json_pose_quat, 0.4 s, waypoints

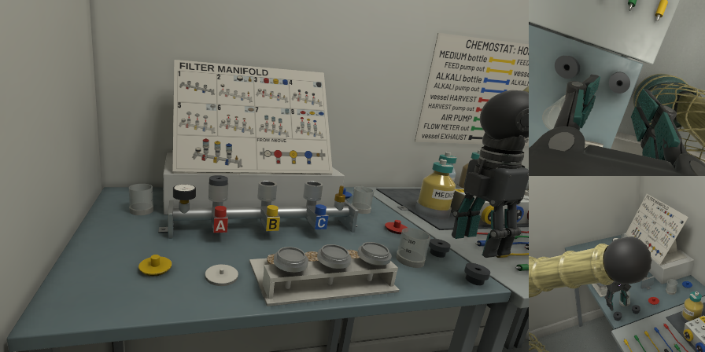R 465 -380 94, -2 -6 -100, -95 32 0, 60. Camera 215 298 362, 79 -54 -29, -54 -84 8
{"arm": {"position": [0.465, -0.380, 0.094], "rotation": [0.025, 0.584, -0.811, 0.019], "gripper": 0.060}}

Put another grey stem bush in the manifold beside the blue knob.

{"arm": {"position": [0.459, -0.390, 0.041], "rotation": [0.028, 0.573, -0.819, 0.022]}}
